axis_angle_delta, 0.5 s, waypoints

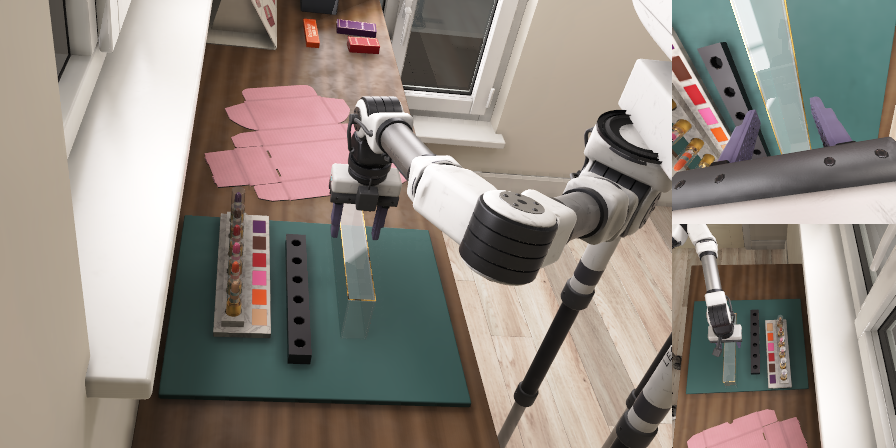R 599 -107 924, 1 0 -100, -100 -1 -1, 60. Base. Camera 803 848 1723, -14 -76 -63, -99 7 13

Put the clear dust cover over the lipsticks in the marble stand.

position: 0.1 0.6 -3.0; rotation: 0.95 0.19 -0.24 0.2
